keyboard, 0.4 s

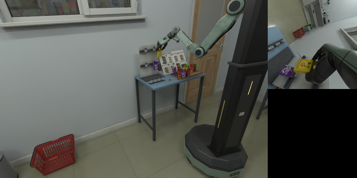R 280 265 1584, -26 79 56, -91 0 -42, 34, tips 20 20 149, 19 91 150, 8 54 76, -13 51 68. Base. Camera 622, -3 43 90, 100 8 0

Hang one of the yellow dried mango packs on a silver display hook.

> a14 r1 w30 x15
